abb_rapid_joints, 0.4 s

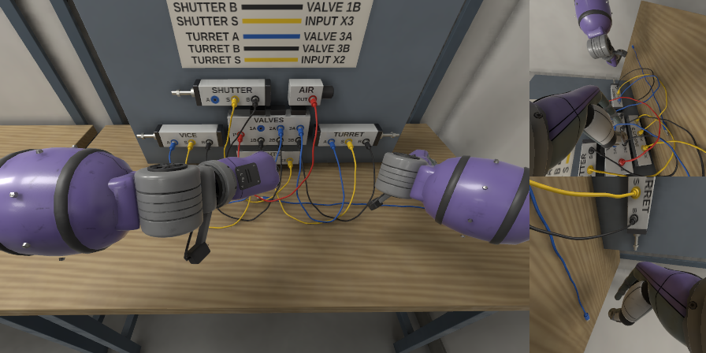R joints 87 52 -83 97 8 -92 38, 557 -400 113, -7 -83 -56, 100 -9 1, 9, tips 15 30 124, 15 64 125, 6 44 74, -10 41 66. L joints 99 45 -91 131 16 -57 16, 497 22 194, 74 10 -67, -24 96 -12, 9, tips 15 -30 125, 15 -64 125, 6 -44 74, -10 -40 67. Torso joints 442. Base. Head 0 45. Camera 163 1 528, 71 0 -70, 0 -100 0
T_ROB_R: MoveAbsJ [86.9,52.0,-83.4,97.0,8.3,-91.8,38.2], vmax, fine, tool0;
T_ROB_R: g_MoveTo 9.1;
T_ROB_R: Set_thumb [14.9,29.7,124.1];
T_ROB_R: Set_index [15.1,63.8,125.1];
T_ROB_R: Set_middle [5.9,43.8,74.0];
T_ROB_R: Set_ring [-10.1,40.5,65.9];
T_ROB_L: MoveAbsJ [98.5,44.7,-90.6,131.4,15.7,-57.0,16.1], vmax, fine, tool0;
T_ROB_L: g_MoveTo 9.1;
T_ROB_L: Set_thumb [15.0,-29.7,124.6];
T_ROB_L: Set_index [15.2,-64.0,125.4];
T_ROB_L: Set_middle [6.1,-43.8,74.3];
T_ROB_L: Set_ring [-10.3,-40.2,66.5];
Set_torso [441.6];
Set_base [0.0,0.0,0.0];
Set_head [0.0,44.7];

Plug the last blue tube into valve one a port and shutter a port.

T_ROB_R: MoveAbsJ [86.9,51.9,-83.4,96.8,8.3,-91.7,38.2], vmax, fine, tool0;
T_ROB_R: g_MoveTo 8.7;
T_ROB_R: Set_thumb [15.2,29.7,124.1];
T_ROB_R: Set_index [14.9,63.5,125.1];
T_ROB_R: Set_middle [5.7,44.0,74.1];
T_ROB_R: Set_ring [-10.1,40.8,65.3];
T_ROB_L: MoveAbsJ [98.6,44.6,-90.6,131.2,15.7,-57.0,16.1], vmax, fine, tool0;
T_ROB_L: g_MoveTo 9.0;
T_ROB_L: Set_thumb [14.7,-29.0,124.6];
T_ROB_L: Set_index [15.1,-64.5,125.4];
T_ROB_L: Set_middle [6.0,-43.9,74.5];
T_ROB_L: Set_ring [-10.5,-40.2,66.6];
Set_base [0.5,-60.8,0.0];
